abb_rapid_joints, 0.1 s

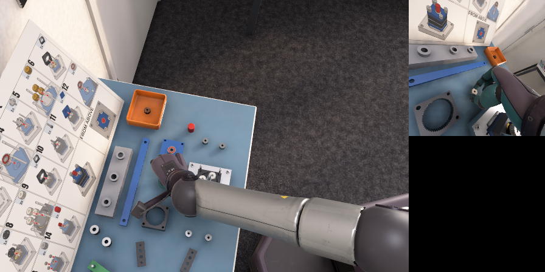R joints 0 42 -30 90 -20 33 73, 561 -283 15, 0 0 -100, 22 -98 0, 4, tips 15 33 124, 16 60 125, 6 44 69, -10 40 61, -21 39 55. Torso joints 609. Base. Camera 584 14 925, -15 -40 -91, -97 24 6
MoveAbsJ [-0.3,42.2,-30.5,89.6,-20.2,33.0,73.0], vmax, fine, tool0;
g_MoveTo 4.2;
Set_thumb [15.2,32.6,124.1];
Set_index [15.6,59.9,125.3];
Set_middle [6.2,43.6,69.3];
Set_ring [-9.8,39.9,60.9];
Set_little [-21.0,39.4,55.3];
Set_torso [609.5];
Set_base [0.0,0.0,0.0];

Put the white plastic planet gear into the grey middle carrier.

g_MoveTo 0.0;
Set_thumb [15.5,38.2,122.7];
Set_index [16.1,54.3,123.5];
Set_middle [6.2,43.6,66.3];
Set_ring [-9.8,40.9,58.9];
Set_little [-21.0,40.4,54.3];
Set_base [-0.1,0.1,0.0];
